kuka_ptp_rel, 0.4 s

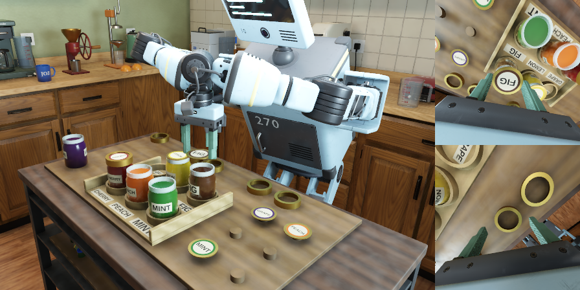R joints 148 32 -108 127 -72 75 134, 371 -106 80, 0 0 -100, -71 -71 0, 90. L joints 132 6 -81 65 96 -104 70, 571 11 168, -1 0 -100, 16 -99 0, 62. Torso joints 359. Base. Camera 1220 548 516, -75 -55 -37, -60 80 1

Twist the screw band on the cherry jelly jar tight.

R: PTP_REL {A1 -0.76, A2 -0.94, A3 -1.69, A4 1.32, A5 -2.23, A6 -1.91, A7 -3.13}
L: PTP_REL {A1 -0.02, A2 -0.02, A3 -0.01, A4 -0.07, A5 -0.01, A6 0.01, A7 -0.05}
L: GRIP(51.8)
